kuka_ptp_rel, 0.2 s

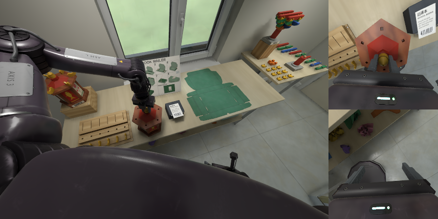R joints -60 5 10 132 -18 -52 17, 230 -260 88, 34 0 -94, 0 -100 0, 110. L joints 102 43 -122 110 -65 0 -23, 427 194 209, 0 0 -100, 4 -100 0, 29. Torso joints 784. Base. Camera 118 15 772, 51 11 -85, 22 -98 0

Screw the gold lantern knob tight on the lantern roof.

R: PTP_REL {A1 -0.06, A2 0.00, A3 0.00, A4 0.05, A5 0.01, A6 0.02, A7 -0.01}
L: PTP_REL {A1 1.87, A2 -0.86, A3 -2.48, A4 0.24, A5 1.71, A6 0.88, A7 -14.01}
L: GRIP(0.0)
